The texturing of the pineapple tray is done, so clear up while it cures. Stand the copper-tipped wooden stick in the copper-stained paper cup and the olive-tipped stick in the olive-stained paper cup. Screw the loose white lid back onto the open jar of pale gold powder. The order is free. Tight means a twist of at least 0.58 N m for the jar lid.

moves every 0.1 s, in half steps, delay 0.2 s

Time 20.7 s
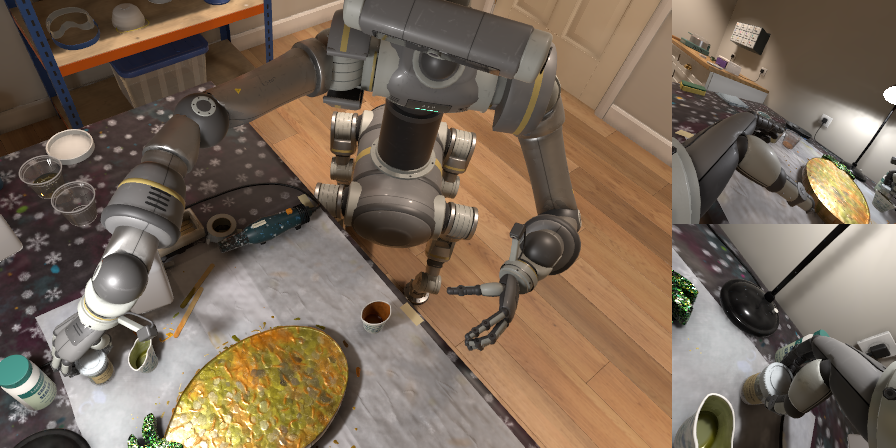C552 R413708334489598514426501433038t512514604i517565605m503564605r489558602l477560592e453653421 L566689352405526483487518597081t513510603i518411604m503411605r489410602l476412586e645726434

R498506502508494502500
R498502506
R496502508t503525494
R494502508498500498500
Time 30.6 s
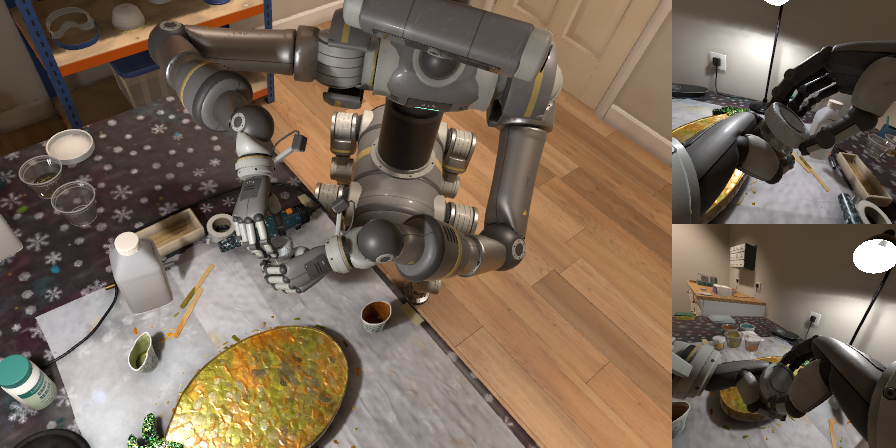C552 R488676374542582460459478412038t510515604i518566606m503565605r489558602l477560592e429654476 L484690374429556543557510582000t514464601i517452603m504456602r490453602l477451592e596704397

R502500500547588457500
R502500500545584457500 Lt501484493i501509497m500501499
R502500500536566466500 Lt501483492m500502499
R502500500523544477500 Lt501482492i500510497
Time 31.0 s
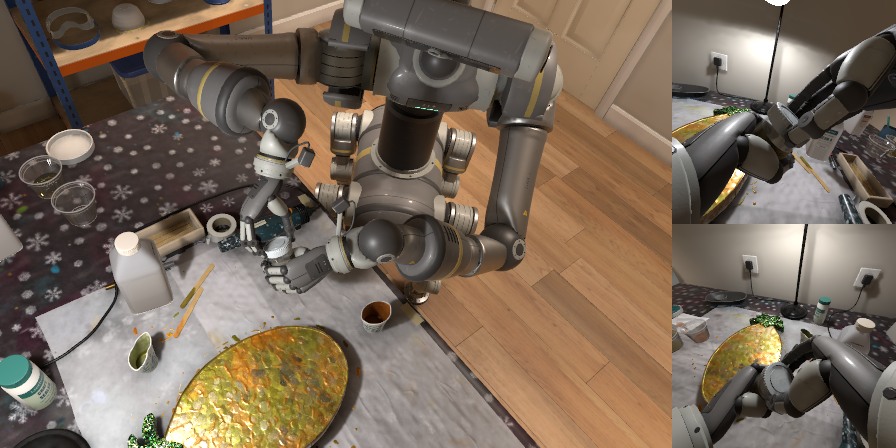C552 R487676374541581459414521455038t512515604i517566605m503565604r489558602l477560592e432648458 L484690374429556543557509582000t514464600i517452603m504457602r490453602l477451592e596704397

R502500500517532483500
R500500500515530483500 Lt503480490i499511496m500503499r500501500l500502500
R500500498515528485500
R500500498515528485500
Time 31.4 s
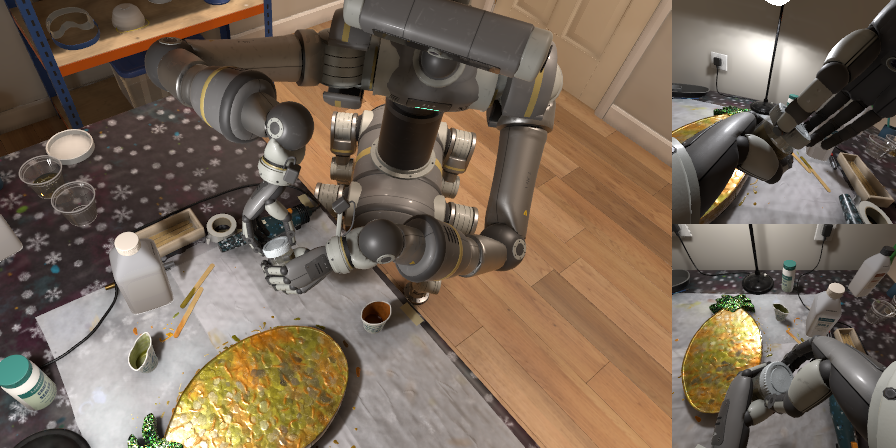C552 R487676374541582460409541489038t513515604i517566605m503564604r489558602l477560592e435645449 L484690374429556543557509582000t513463600i518452603m504458602r490453602l477451592e596703397

R502500498515530485500
R500500500515530485500
R500500500515528485500
R500500498515528483500t503530491i500479495m501488497
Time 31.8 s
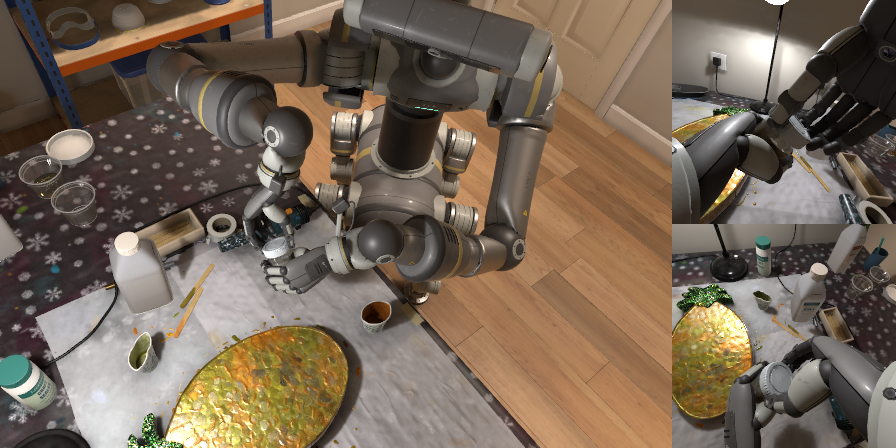C552 R487676374541582460415550516038t513515604i517566605m503564604r489558602l477560592e438644444 L484690374429556543557509582000t513463600i517453602m503458602r490454602l477453592e596703397

R500500498515530485500t502524494i500482496m501490498e507486490
R500500498517532483500t502528493i500480496m501489498
R500500500526550474500t503531490i499479495m500488497
R498502500536572464500t504533489i499478495
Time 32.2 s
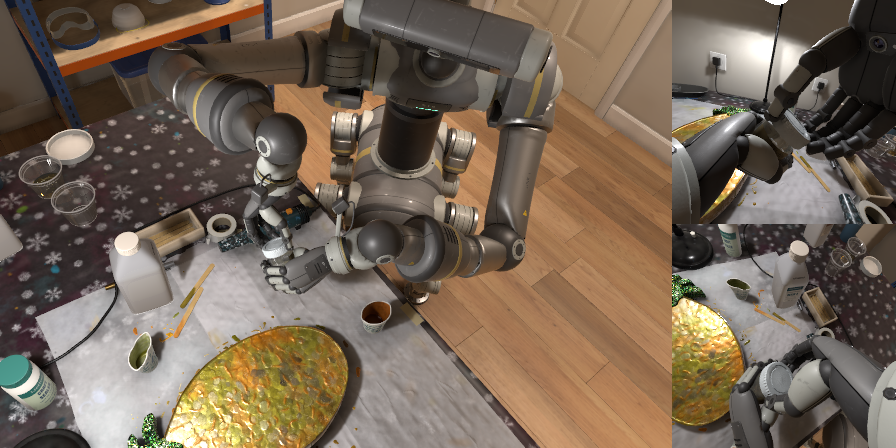C552 R487676374541582460425555537038t512514604i518566605m504565605r489558602l477560592e439643442 L484690374429556543557509581000t513463600i517453602m503458602r490454602l477453592e596703397

R498504500543584459500e507504486
R500504500543586457500 Lt503483492i500509497m500501500r500501500
R500502502543588457500t505533489m501488496 Lt503483493
R498504502545588457500 Lt502488496i500506499m500500501
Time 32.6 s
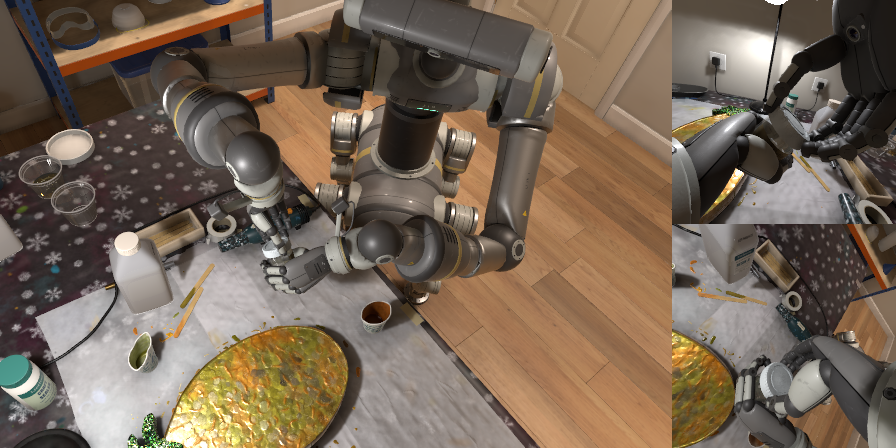C552 R487676374541582460472553580038t511514604i518565605m503564605r489558602l477560592e440643439 L484690374430556543557510581000t513463600i517453602m503458602r490454602l477453592e596704397

R498504502545586457500
R500504502545586457500 Lt502485494i499507498m501501499
R500502504545588457500 Lt503481491i499510496m501503498r500501500
R502504504545588457500 Lt503478489i499512496m500504498
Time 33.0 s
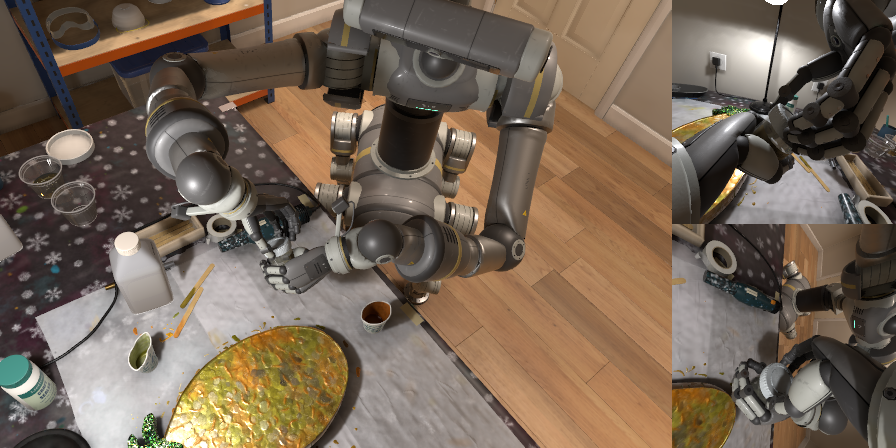C552 R487676374541582459541523588038t511514604i518565605m503564605r489558602l477560592e439647441 L484690374429556543557510581000t513465601i518451603m503457603r490454602l477453592e596704397

R502504504545586457500 Lt504478489i500512496
R502504504545586455500t507534489 Lr500504498
R502502502545586455500 Lt504478489
R504502502545586457500
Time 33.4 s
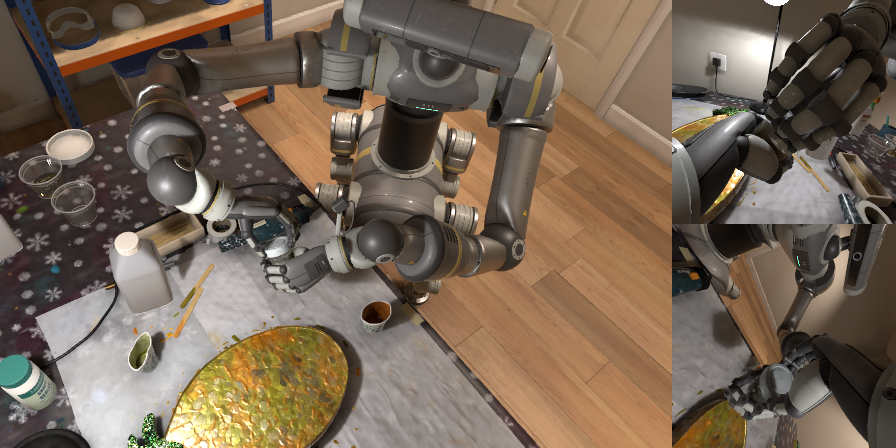C552 R487676374540582460587479545038t510514604i518565605m503564605r489558602l477560592e434653451 L484690374429556543557510582000t513463600i518453603m503458602r490455602l477453592e596704397

R504502502545586457500
R504504504543584459500
R504504504530562468500t508534489
R504502504515534483500
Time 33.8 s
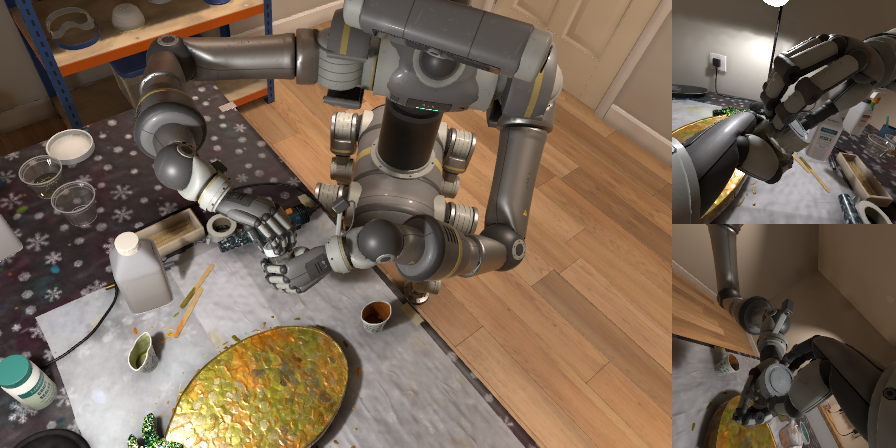C552 R487676374541582461582448476038t511514604i518565605m503564605r489558602l477560592e430656467 L484690374429556543557510581000t513463600i519453603m503458602r490459600l477453592e596704397

R504504502509518491500
R504504502506514492500 L500500498
R504504504508514495500
R504502504508514495500
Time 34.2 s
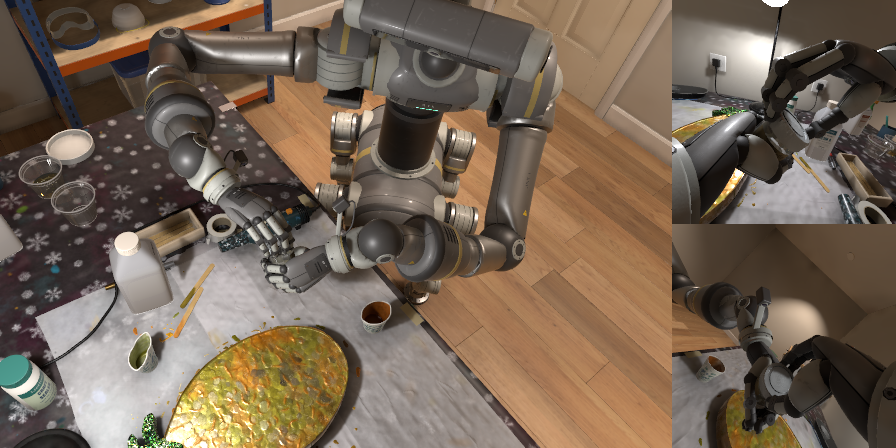C552 R487676374542582460565443450038t512514604i518565605m503564605r489558602l477560592e429657475 L484690374429556543557511581000t513463600i519454603m503458602r490459600l477453592e596704397

R504504502513524489500
R504504502517534485500
R506502502513526489500
R504502502506510494500
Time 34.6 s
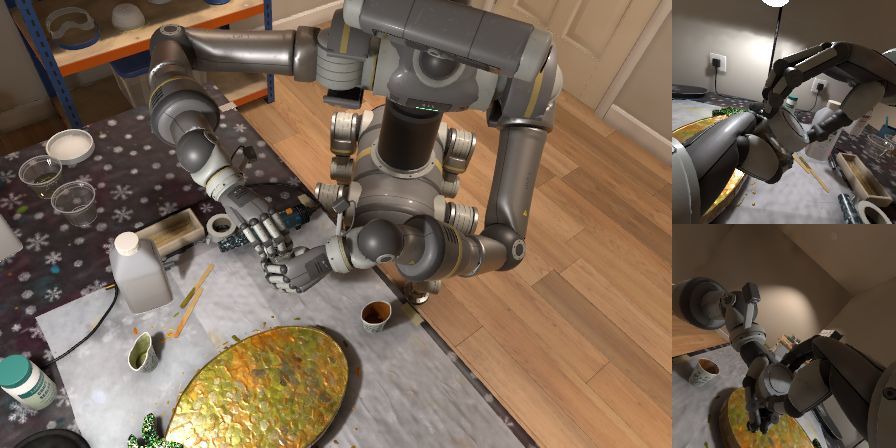C552 R487676374542582461552443436038t512514604i518565605m503564604r489558602l477560592e429657477 L484690374429556543557510581000t513463600i519454603m503458602r490459600l477453592e596704397

hold
hold
hold
Rt510534489m500488498
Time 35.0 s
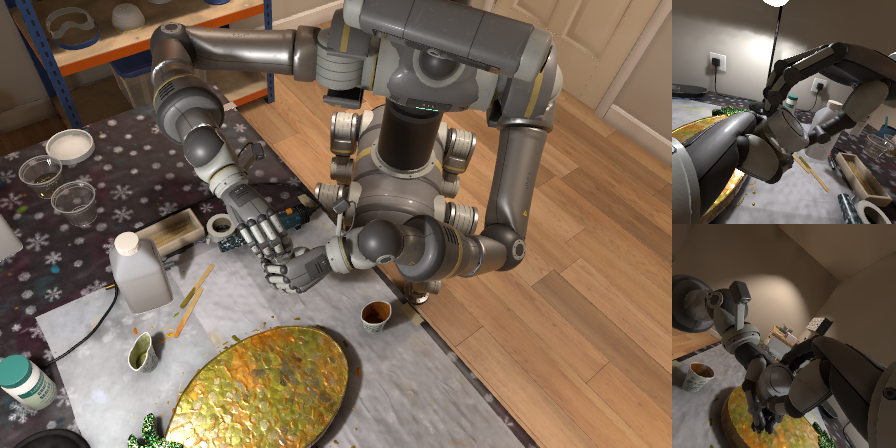C552 R488676374542582461543444430038t511514604i518565605m504564604r489558602l477560592e429657479 L484690374429556543557510581000t513463600i519454603m503458602r490459600l477453592e596704397

hold
L498500498498496500500
L496500496492488503500
L496498494487478509500
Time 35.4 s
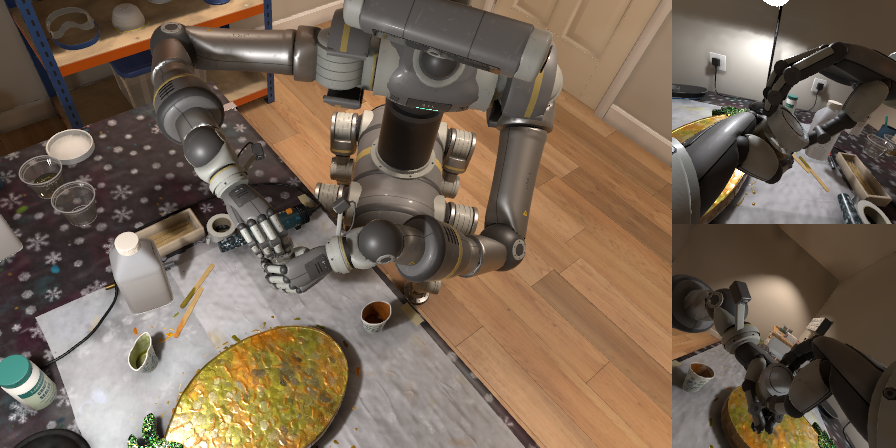C552 R488676374542582461544444430038t511514604i518565605m503564605r489558602l477560592e429657479 L484690374429556543557510581000t513463600i519454603m503458602r490459600l477453592e596704397

L497498492487474511500
L497498492487474511500
L497498492485472511500
Rt513534488m500487496 L497498492487474511500
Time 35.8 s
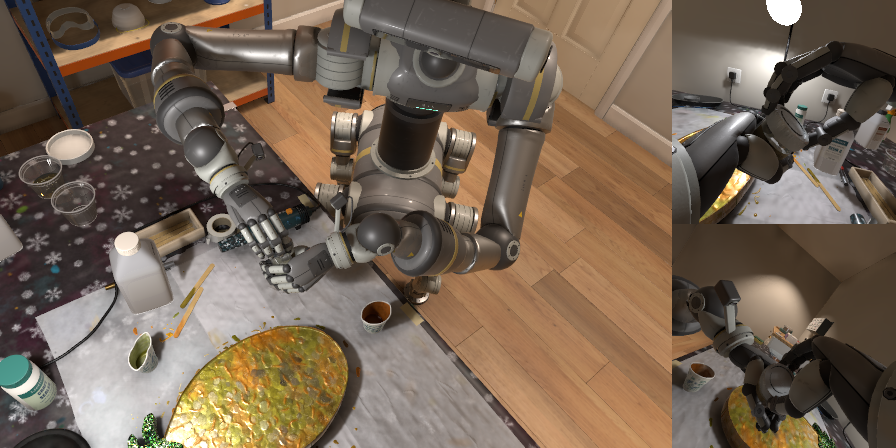C552 R488676374542582461544444430038t509514604i519565605m503565605r489558602l477560592e429657479 L483690373420554528544520588000t513463600i519454603m503458602r490459600l477453592e596708400

L498498496492484507500t502483492i498508497m501501499
Rt516534489i497478494 L500498498t502485494i498507498m501501500
Lt503483492i499509497m500502499
R500502502 Lt503480490i499511496m500503499
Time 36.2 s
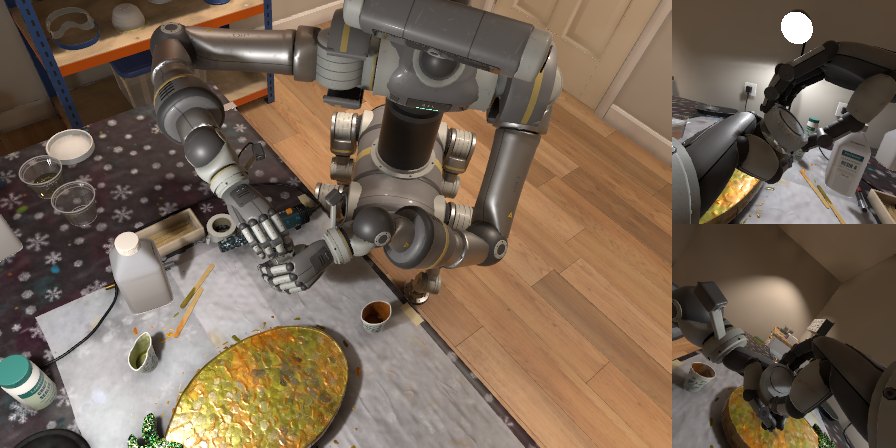C552 R488676374542582461545444431038t508515604i519565606m503565605r489558602l477560592e429657478 L482690371414550513530529591000t513462600i518453603m504458602r490459600l477453592e593715407

Lm500504498
hold
hold
Rt515534488
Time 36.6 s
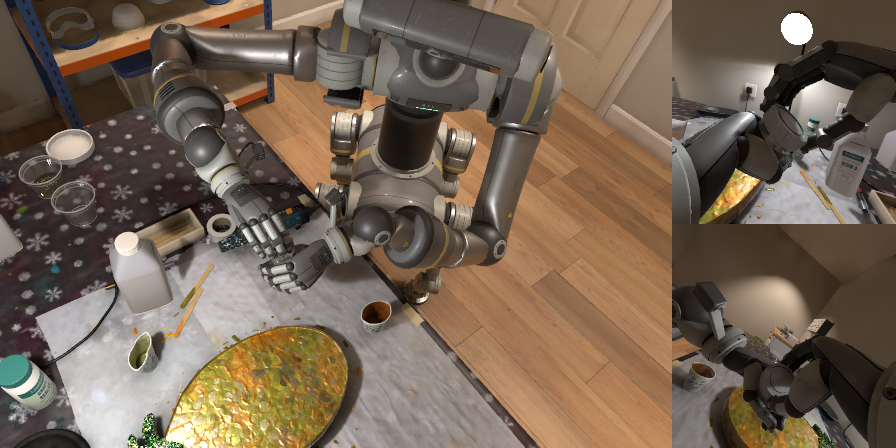C552 R488676374542582461545444431038t510514604i517565605m503565605r489558602l477560592e429657478 L482690371414550513530529591000t513462599i517453603m504458602r490459600l477453592e593715407

hold
L500498496498494502500e502500500
L499498492492484507500e498506508
L499498490487474511500e493516520
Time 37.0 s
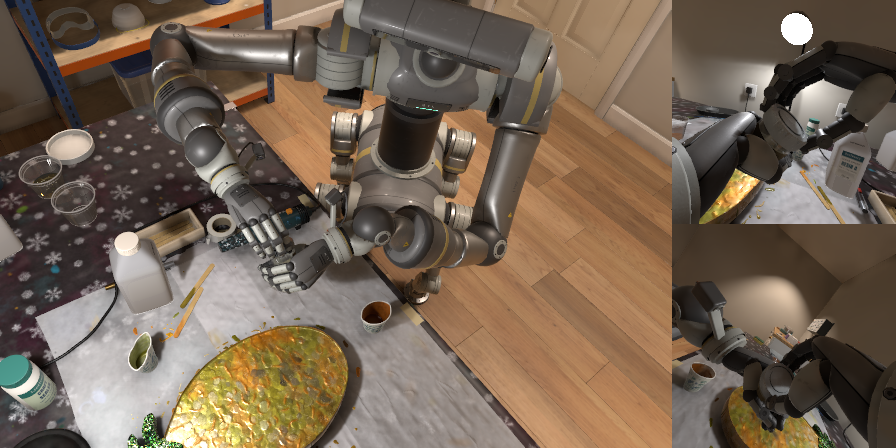C552 R488676374542582461545444431038t511514604i517565605m503564605r489558602l477560592e429657478 L482689371414550512530529591000t513461599i517453603m504458602r490459600l477453592e593715407

L499498490487472511500e486520525
L501496490487472511500e484520527
L501496490485472513500e482520529
L501496492487476511500e484516525
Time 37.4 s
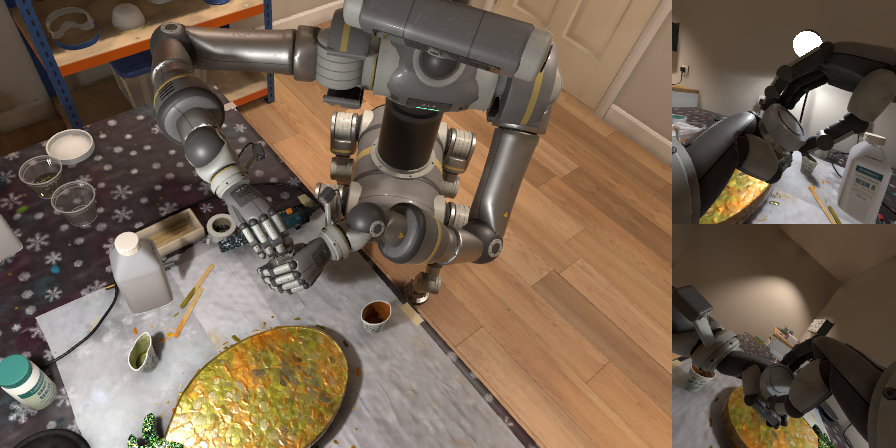C552 R488676374542582461545443431038t510514604i518565605m503565605r489558602l477560592e429657478 L482689369410543495513538592000t513461599i517453603m504458602r490459600l477453592e592717410

Le489510515
Rt518534488
hold
hold
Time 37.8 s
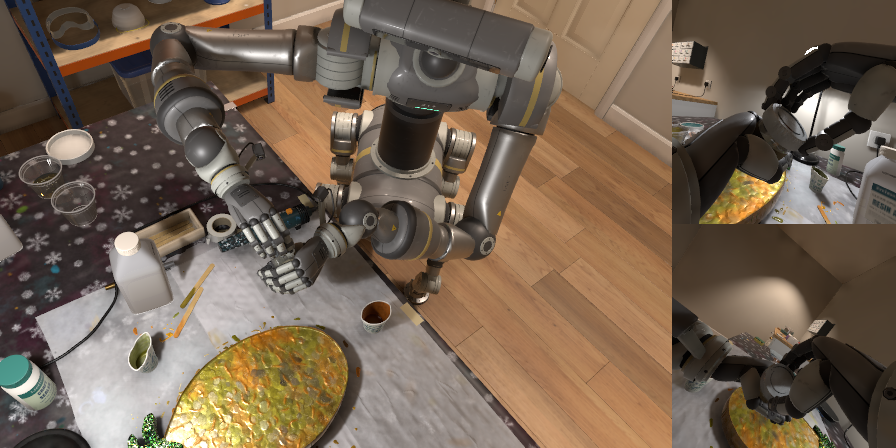C552 R488676374542582461545443431038t508514604i518565605m503565605r489558602l477560592e429657478 L482688368409537482500544590000t513461599i517453603m504458602r490459600l477453592e589720414

hold
L502498496494488504500e491506511
L502496494490480507500e485508517
L500498496492484507500
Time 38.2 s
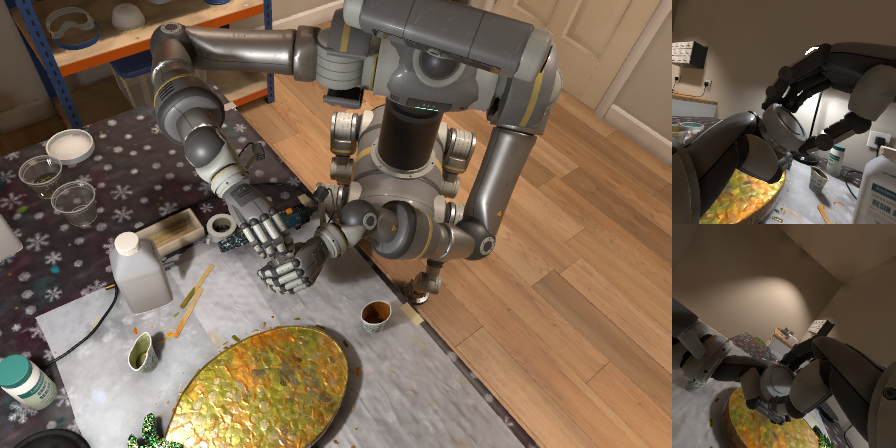C552 R488676374542582461545443431038t508514604i518565605m503565605r489558602l477560592e429657478 L482688367409537481499544590000t513461599i517453603m504458602r490459600l477453592e589720414

L500498496
hold
hold
hold
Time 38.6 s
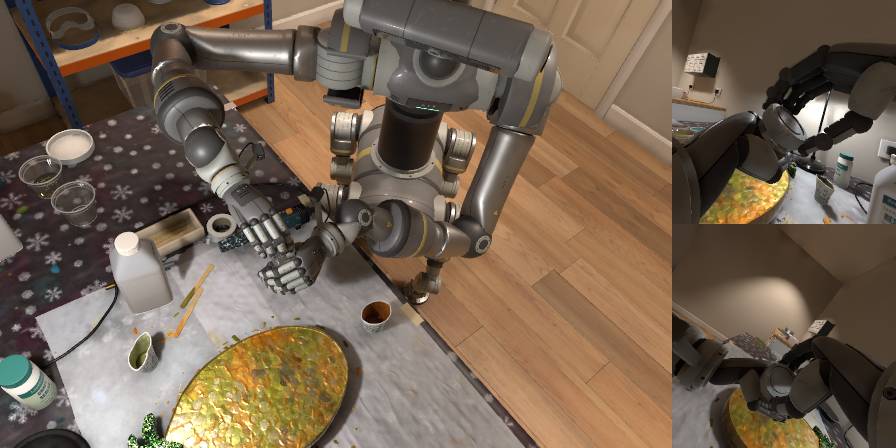C552 R488676374542582461546443431038t508514604i519565605m503565605r489558602l477560592e429657478 L482688367409533474492547588000t513461599i517454603m504458602r490459600l477453592e588721416

hold
hold
hold
L500498496496488504500e492502505
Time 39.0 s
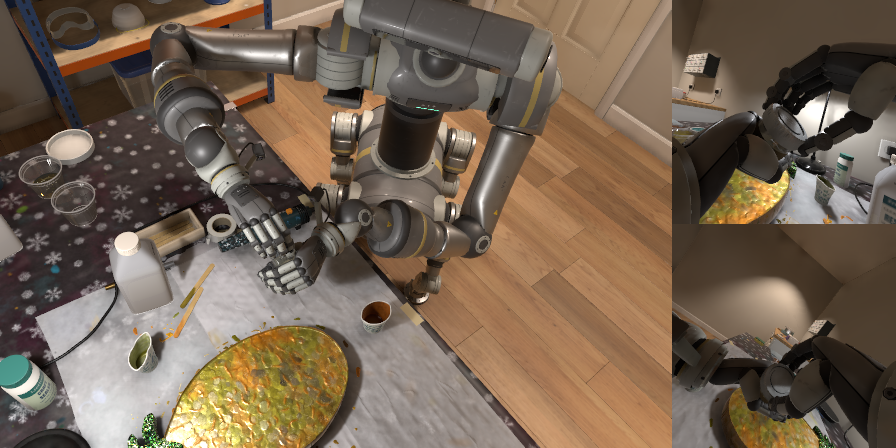C552 R488676374542582461546443431038t508514604i519565605m503565605r489558602l477560592e429657478 L482688367409533473492548588000t513461599i517454603m504458602r490459600l477453592e588721416

L500496494492480507500e488502507
hold
Rt520535487 L502496498496492504500
L502498498
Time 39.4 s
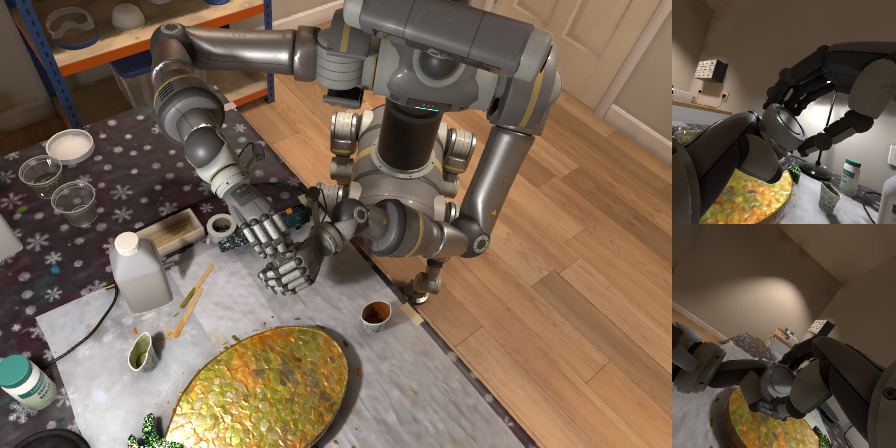C552 R488676374542582461546443431038t506514604i519565605m504566605r489558602l477560592e429657478 L482687366411530467485550585000t513461599i517454603m504459602r490459600l477453592e587721416

hold
hold
hold
hold
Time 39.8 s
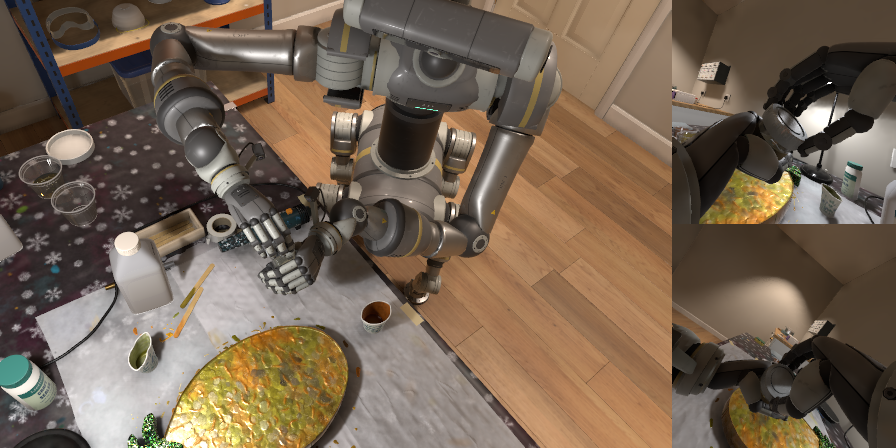C552 R488676374542582461546443432038t506515604i519565605m504566605r489558602l477560592e429657478 L482687366410529466484550585000t513462599i517454603m504459602r490459600l477453592e587721416

hold
hold
L500500500500500500500
hold
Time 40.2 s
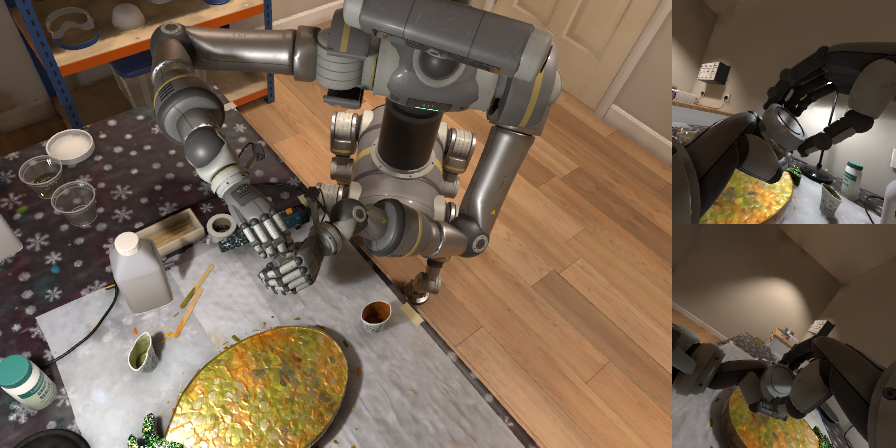C552 R488676374542582461546443432038t506515604i519565605m504566605r489558602l477560592e429657478 L482687366410529466484550585000t513462599i517454603m504459602r490459600l477453592e587721416

hold
hold
R496502502493486510500 Lt503482492i500509496m500501499
R496504502483466519500 Lt501493498i500502499m500495501r500495501l499496500
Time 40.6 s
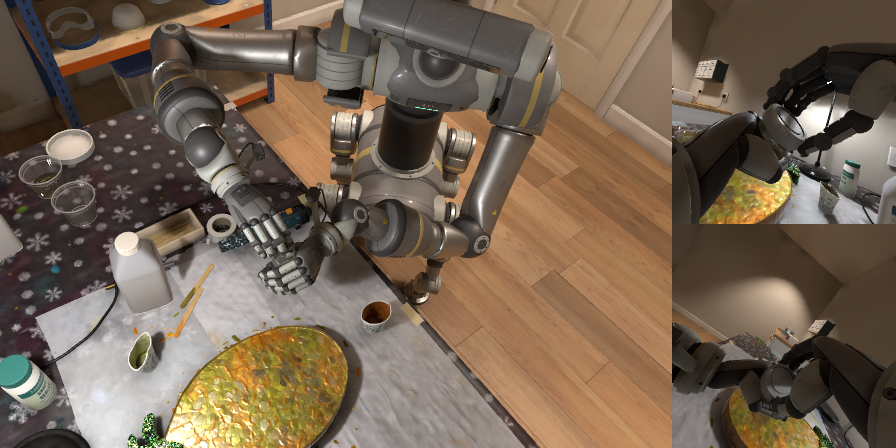C552 R488676374542582461546443431038t507514604i519565605m504566605r489558602l477560592e429657478 L482687366410529468485549586000t513462599i517454603m504459602r490459600l477453592e588721416

R496504500481460519500 Lt500505503i501497501m500492502r500493501l500495500
R498502502487474511500t516534487m500487497 Lt499515505i501491503m500491502r500487502l501494500
R502500502 Lt499519504i501487503m500486502r500486501l500491500
Rt505533488i500477494m501492498 Lt500519501i500484501m500486501r500490500l499487500
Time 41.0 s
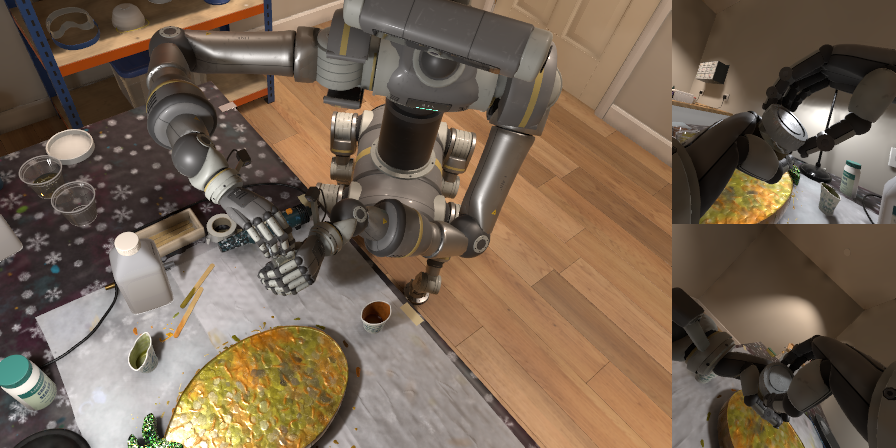C552 R488677374542582460565443451038t518515604i517566605m502563604r489558602l477560592e429657475 L482687366410529467484550585004t513468602i517450603m504453604r490453601l477449592e587721416

Rt499532489m501494499 Lt500518499i500488500m500486501r500488500l499487500
Rt495531490 Lt500518498i500490499m500488500r500487500l500488500
Rt493531490 Lt500517498i500492500m500489500r500488500l500488499
Rt493532490 Lt500512498i500494500m500492500r500491500
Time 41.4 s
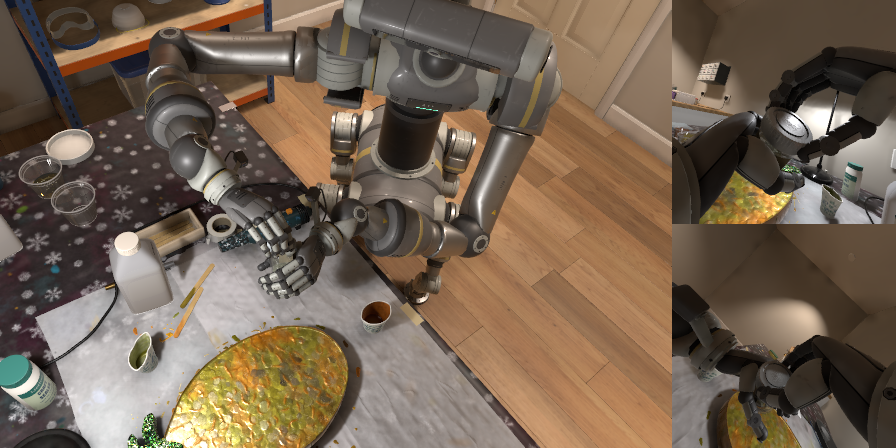C552 R488677374542582460567443452035t527516604i515566605m501560603r489558602l477560592e429657475 L483687366410528466484550585044t513492604i518434605m504436605r490437602l477434592e587722416

Rt493532489m502494499 L502500502t501506499l501498500
L521494509500496500500t501504500i500496500m500496500r500495500l500498500e521496485
Rt495532489m502492498 L545486517t500500501l500497499e543496479
Rt494524493i501481496m502493498 L571478524t500496501e561504486
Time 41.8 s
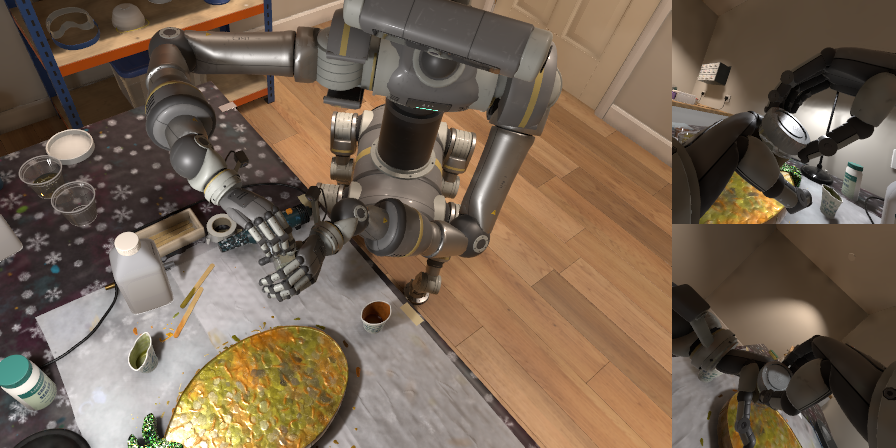C552 R488677374542582461566443452037t521515604i515566605m501562605r489558602l477560592e429657475 L483687366411529466483550585067t513506602i518426605m503426605r490426602l477425592e587722416

Rt493522494i501482496 L586474533500500500500t499492502e572510497
L596474536t499493501e578510499
R496500498500502500500 L600474532e584508501
R485496483499512492500 L605478525t500497500e585510513
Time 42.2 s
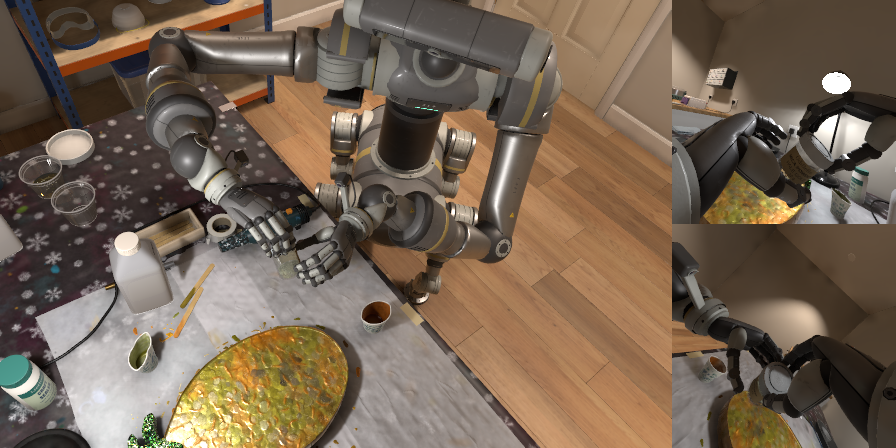C552 R488677374542582461566443452038t514514604i517566605m502564605r489558602l477560592e429657475 L499682372411528464482550584065t513502604i518424605m503424605r490423602l477423591e599722414

R470490464495522484500 L605482517e589508518
R453488447491534477500 L602488510e595498516
R442488432490544471500 L594492504e595490512
R432488428492550471500 L576492503e581486513
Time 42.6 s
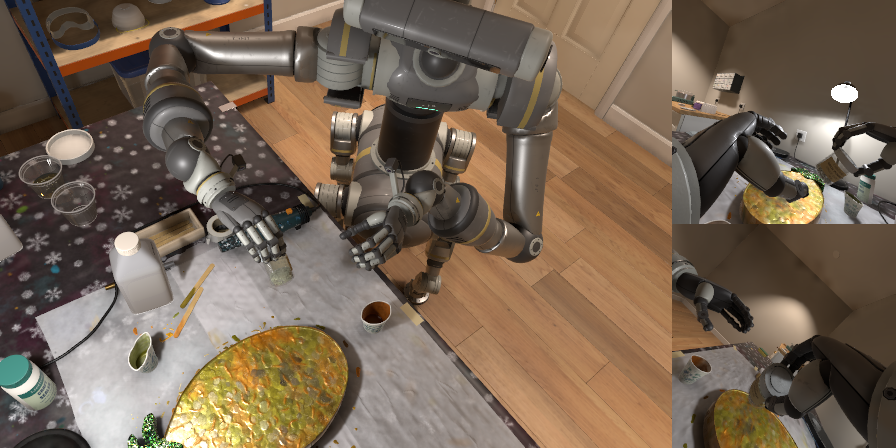C552 R482675367544576452552435445039t512513604i517565605m502564605r489558602l477560592e429657474 L524677377411528464482550585061t513498604i518424605m503424605r490423602l477423591e623724417

R426492429496554474500t501528493i500482496m501491498 L554494503e559488512
R430496439497552478500t502531491i500481496m501490498 L528496502
R437502448499546482500t503534489i499479495m501489497 L510500501
R437504452501546484500
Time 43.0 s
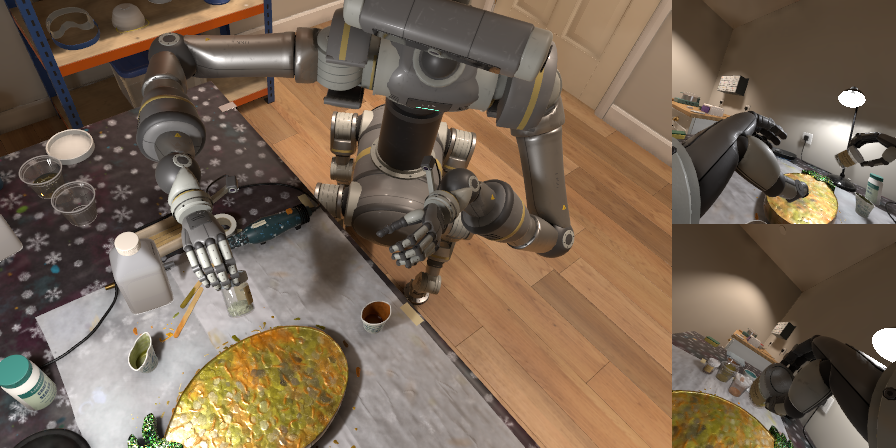C552 R469673353537567435520426435038t511514604i518565605m503564605r489558602l477560592e429658472 L536676378411528464482550584061t513498604i518424605m503424605r490423602l477423591e635721419

R431508452507552484500t503530491i499480495m501489497
R421512453511558485500t504533490i500479495m501488497
R417520457515560487500e509478458
R418528463521558487500e511488451
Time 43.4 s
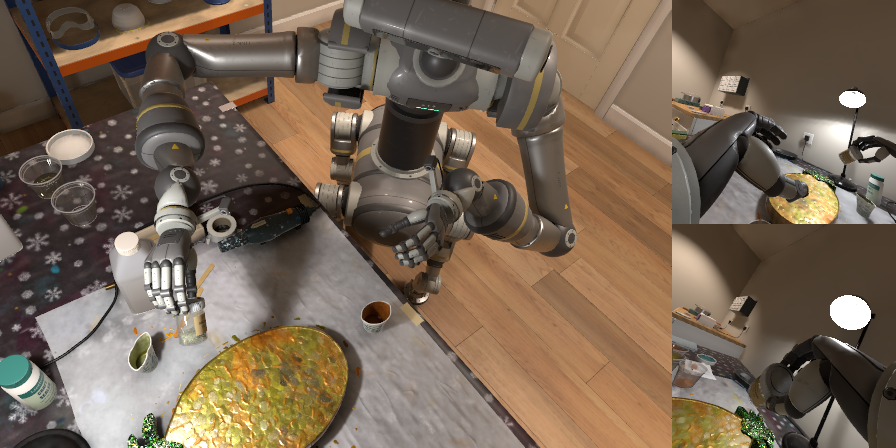C552 R454674343520565427486428432038t510514604i517565605m502564605r489558602l477560592e430654467 L536676378411528464482550584061t513498604i518424605m503424605r490423602l477423591e636721419

R424532469525556488500e513488449
R430532474527556488500e518484441
R433534478529554488500e520490439
R435536484533552486500
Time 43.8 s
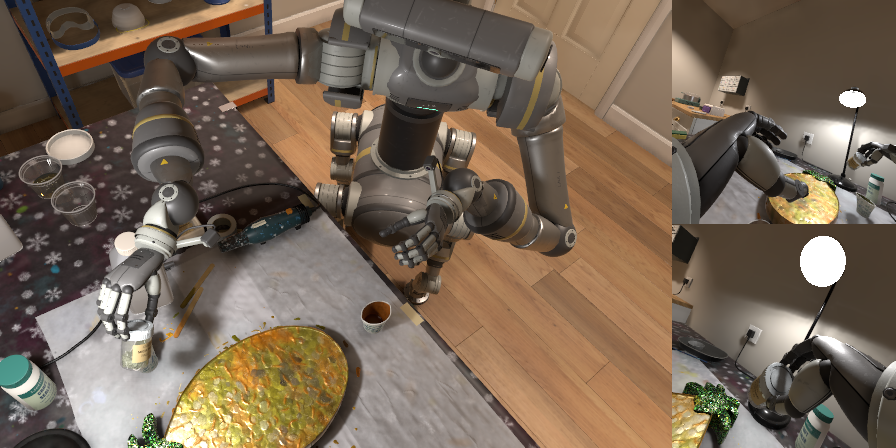C552 R436680335497575434451441435038t511514604i518565605m502564605r489558602l477560592e432650457 L536676378411528464482550584061t513498604i518424605m503424605r490423602l477423591e636721419

R441540488535550484500
R446534493537548482500t505533489
R452536497539544480500
R460538497539540478500
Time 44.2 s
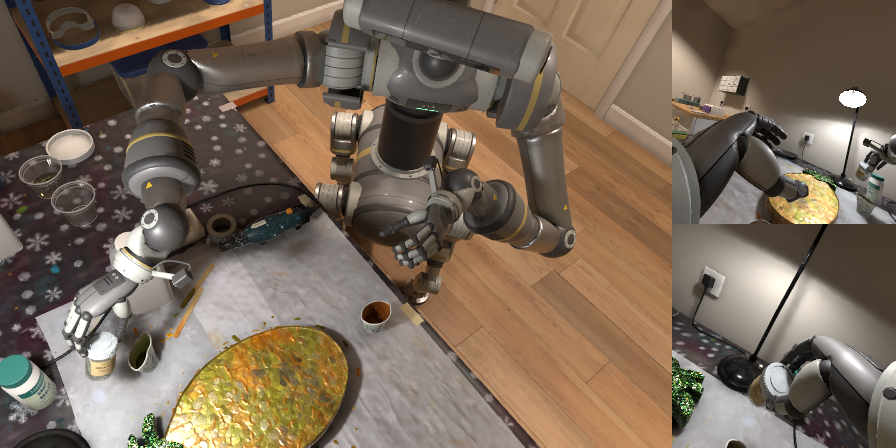C552 R422688333485590458423463448038t511514604i518565605m502564605r489558602l477560592e437648444 L536676378411528464482550584061t513498604i518424605m503424605r490423602l477423591e636722419

R468538500540538476500
R476536500536532476500
R484546503525522482500
R490552503515512489500t503527493i498481496m501490497
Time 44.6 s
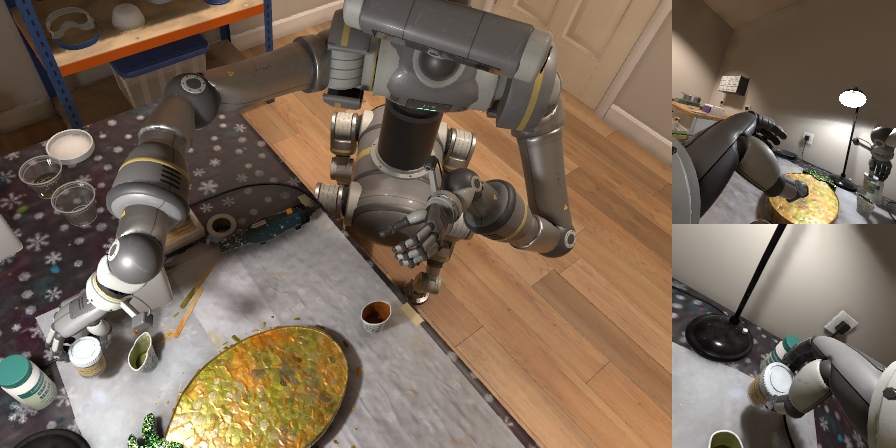C552 R414697333493599490407490466038t512514604i518565605m502564605r489558602l477560592e447648428 L536676378411528464482550584061t513498604i518424605m503424605r490423602l477423591e636722419

R494548502506506494500t503523495i498483497m501491498
R498540500
R500536500
R498530500
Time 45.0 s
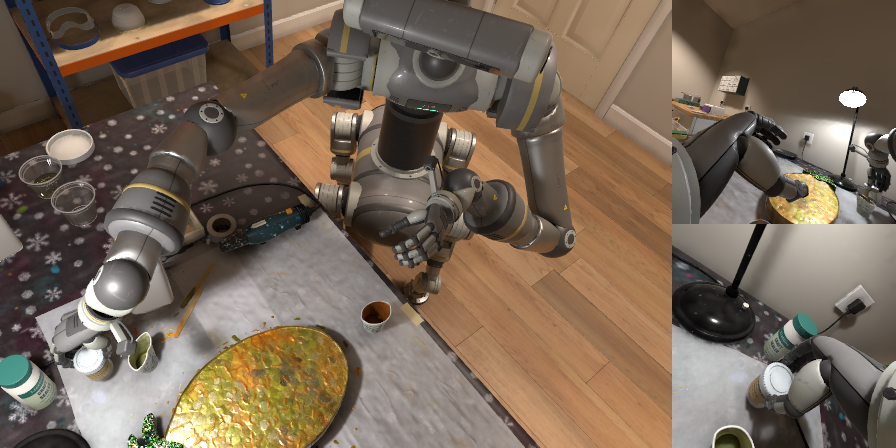C552 R413707334501600500404501473039t513513604i517565605m502564605r489558602l477560592e455654418 L536676378411528464482550584061t513498604i518424605m503424605r490423602l477423591e636722419

R498516500t501525494i499484497m501492498
R500508500t501527493
Rt501530491i500482495m501491497
Rt502533490i500480495m501490497
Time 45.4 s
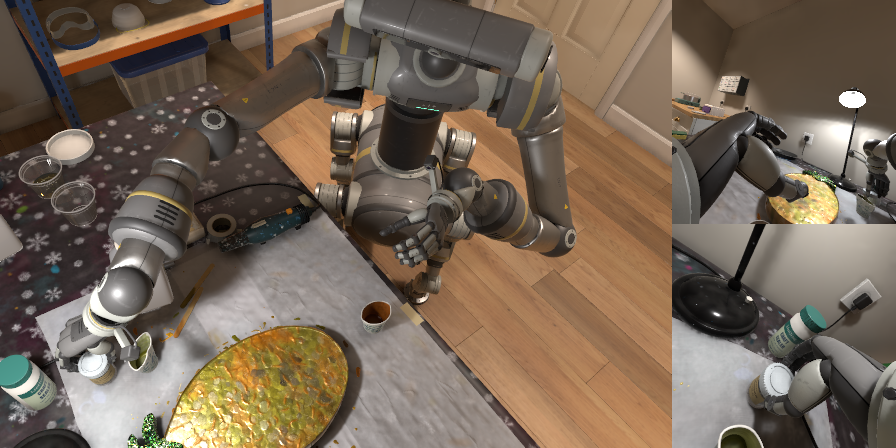C552 R413711334501600500404500473039t513513605i516565605m502563605r489558602l477560592e456657417 L536676378411528464482550584061t513498604i518424605m503424605r490423602l477423591e636721419

Rt503535489i500479495
hold
Rm502489497 L500500496
hold
